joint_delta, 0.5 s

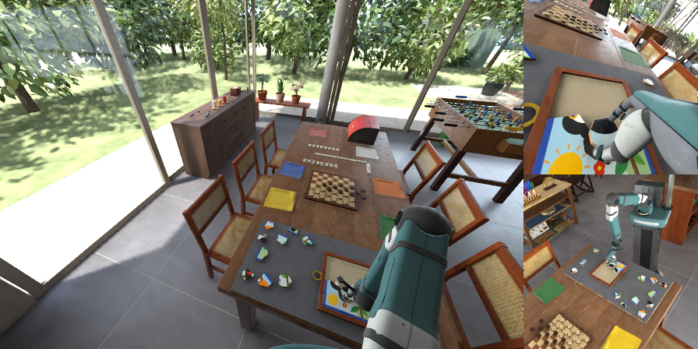R joints 28 63 127 -41 26, 424 -162 816, 8 25 -96, 66 -74 -14, 33, tips 14 14 124, 15 80 125, 6 45 63. Torso joints 778. Base. Camera 26 182 1744, 79 9 -61, 11 -99 0

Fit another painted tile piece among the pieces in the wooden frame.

R501526488477527485t501508499i501491499m500500500 B500500500
